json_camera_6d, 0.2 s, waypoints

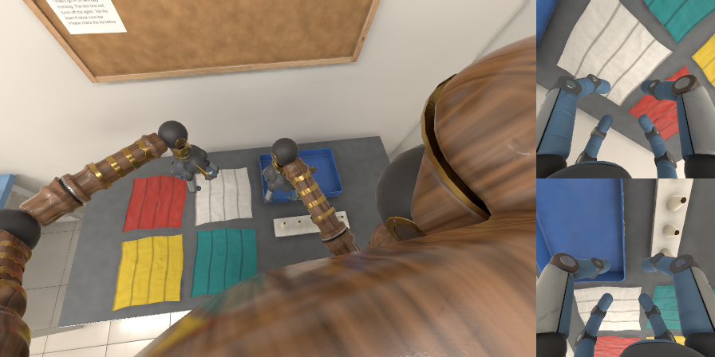R 50 43 942, 0 43 90, -64 69 -33, 75, tips 0 -47 179, 47 0 179, 0 47 179, -47 0 179. L -279 -7 939, 0 43 90, 5 90 -43, 74, tips 0 47 179, 47 0 179, 0 -47 179, -47 0 179. Base. Head -28 64. Camera 1860, 0 -43 -90
{"right": {"position": [0.050, 0.043, 0.942], "rotation": [0.769, 0.576, -0.279, -0.639, 0.694, -0.330], "gripper": 0.075, "thumb": [0.000, -0.047, 0.179], "index": [0.047, 0.000, 0.179], "middle": [0.000, 0.047, 0.179], "ring": [-0.047, 0.000, 0.179]}, "left": {"position": [-0.279, -0.007, 0.939], "rotation": [0.999, -0.043, 0.023, 0.048, 0.901, -0.431], "gripper": 0.074, "thumb": [0.000, 0.047, 0.179], "index": [0.047, 0.000, 0.179], "middle": [0.000, -0.047, 0.179], "ring": [-0.047, 0.000, 0.179]}, "base": [0.000, 0.000, 0.000], "head": [-0.480, 1.119]}

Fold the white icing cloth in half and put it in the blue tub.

{"right": {"position": [0.013, 0.031, 0.946], "rotation": [0.770, 0.576, -0.276, -0.639, 0.694, -0.333], "gripper": 0.075, "thumb": [0.000, -0.047, 0.179], "index": [0.047, 0.000, 0.179], "middle": [0.000, 0.047, 0.179], "ring": [-0.047, 0.000, 0.179]}, "left": {"position": [-0.284, -0.002, 0.941], "rotation": [0.994, 0.098, -0.046, -0.108, 0.892, -0.438], "gripper": 0.074, "thumb": [0.000, 0.047, 0.179], "index": [0.047, 0.000, 0.179], "middle": [0.000, -0.047, 0.179], "ring": [-0.047, 0.000, 0.179]}, "base": [0.000, 0.000, 0.000], "head": [-0.480, 1.119]}
